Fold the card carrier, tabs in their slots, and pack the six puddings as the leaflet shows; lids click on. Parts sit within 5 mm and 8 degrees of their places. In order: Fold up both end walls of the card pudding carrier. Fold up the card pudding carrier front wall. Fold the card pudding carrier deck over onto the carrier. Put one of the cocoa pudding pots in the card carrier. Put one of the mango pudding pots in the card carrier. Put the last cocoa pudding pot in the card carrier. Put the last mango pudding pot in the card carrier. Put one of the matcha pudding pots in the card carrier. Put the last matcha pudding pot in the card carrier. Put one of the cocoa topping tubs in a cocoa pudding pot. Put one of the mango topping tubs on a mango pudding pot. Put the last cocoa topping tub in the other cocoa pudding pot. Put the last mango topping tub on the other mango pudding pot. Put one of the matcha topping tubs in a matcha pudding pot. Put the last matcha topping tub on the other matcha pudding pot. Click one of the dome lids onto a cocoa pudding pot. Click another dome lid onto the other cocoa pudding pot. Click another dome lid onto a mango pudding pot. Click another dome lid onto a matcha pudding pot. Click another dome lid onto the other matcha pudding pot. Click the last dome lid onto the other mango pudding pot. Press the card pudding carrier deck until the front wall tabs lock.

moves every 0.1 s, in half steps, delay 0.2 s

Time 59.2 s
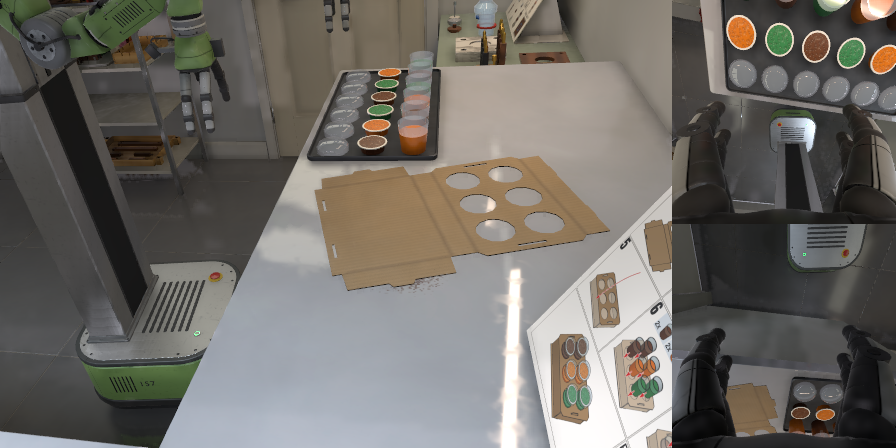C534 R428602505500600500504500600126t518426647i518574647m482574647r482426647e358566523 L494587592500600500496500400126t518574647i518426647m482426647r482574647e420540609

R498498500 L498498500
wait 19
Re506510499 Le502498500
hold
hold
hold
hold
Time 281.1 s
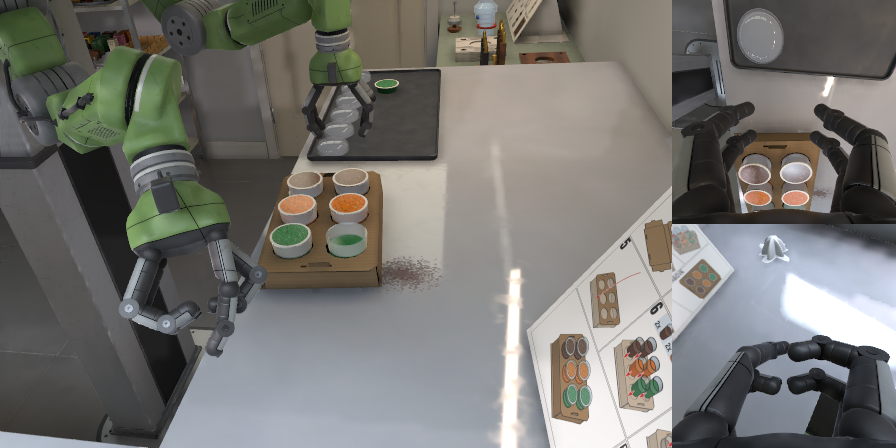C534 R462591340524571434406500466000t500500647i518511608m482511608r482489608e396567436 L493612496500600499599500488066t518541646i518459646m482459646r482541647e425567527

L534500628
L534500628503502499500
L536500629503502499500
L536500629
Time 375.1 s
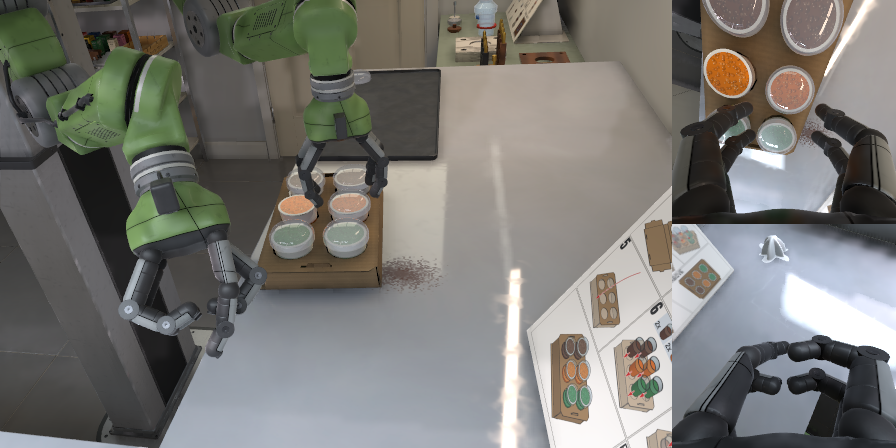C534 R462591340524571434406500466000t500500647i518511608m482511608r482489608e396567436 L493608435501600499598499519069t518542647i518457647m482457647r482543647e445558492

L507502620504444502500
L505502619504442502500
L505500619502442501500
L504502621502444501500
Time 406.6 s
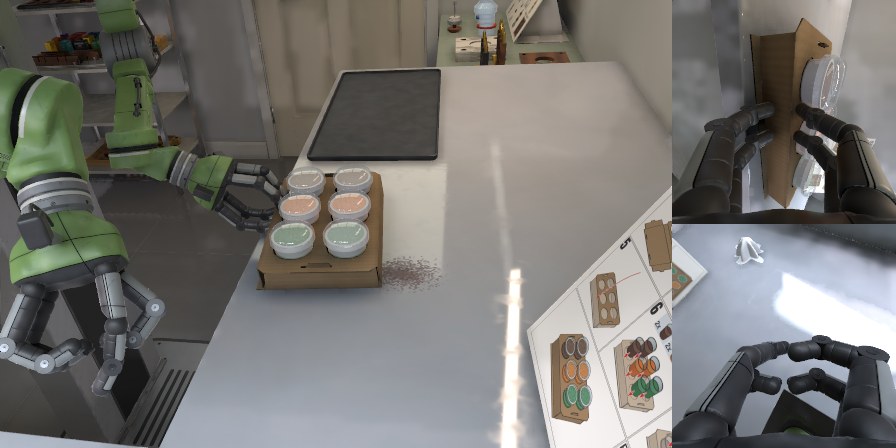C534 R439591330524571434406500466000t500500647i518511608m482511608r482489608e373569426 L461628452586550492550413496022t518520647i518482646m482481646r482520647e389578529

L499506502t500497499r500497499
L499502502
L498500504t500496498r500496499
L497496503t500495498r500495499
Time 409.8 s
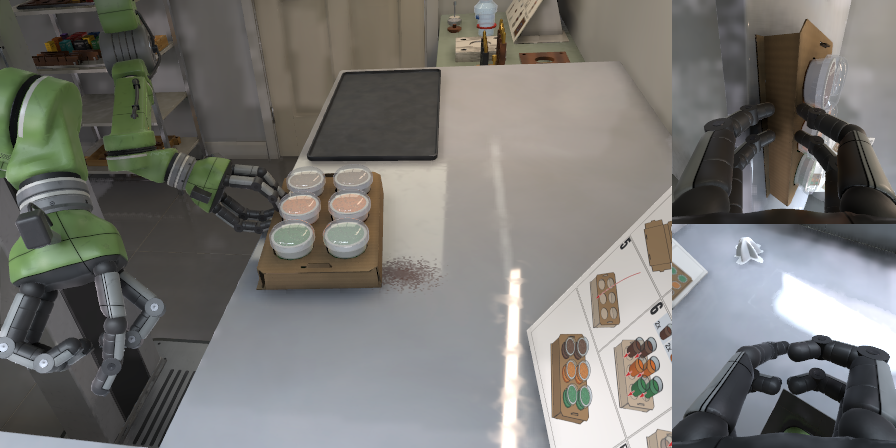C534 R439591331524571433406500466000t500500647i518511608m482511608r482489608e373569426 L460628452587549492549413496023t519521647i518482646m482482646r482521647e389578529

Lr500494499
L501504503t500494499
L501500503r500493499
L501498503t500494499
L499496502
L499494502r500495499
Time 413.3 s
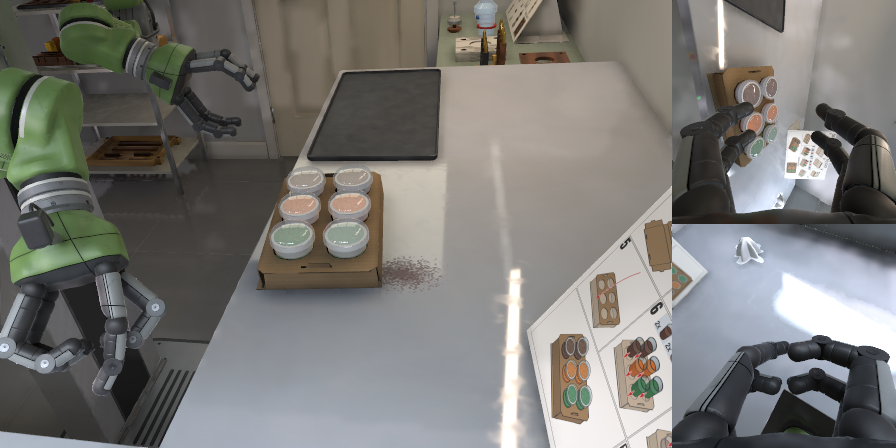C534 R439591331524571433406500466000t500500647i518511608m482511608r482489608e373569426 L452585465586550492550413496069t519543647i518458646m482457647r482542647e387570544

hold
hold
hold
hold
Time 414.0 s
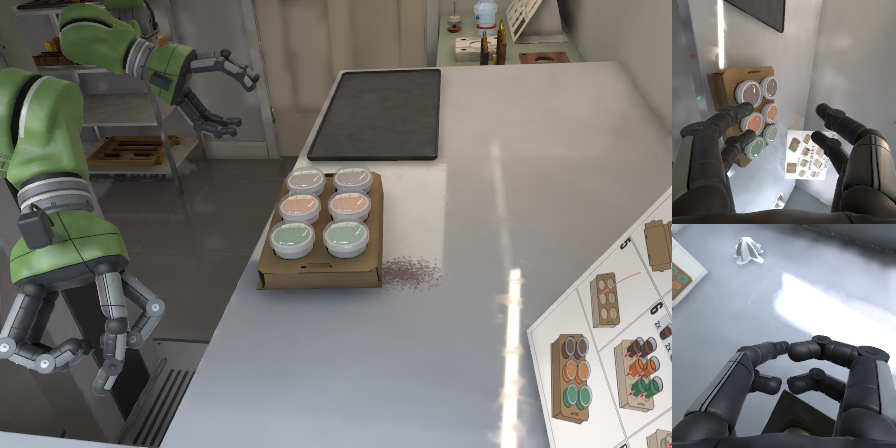C534 R439591331524571433406500466000t500500647i518511608m482511608r482489608e373569426 L452585465586550492550413496069t519543647i518458646m482457647r482542647e387571544

done
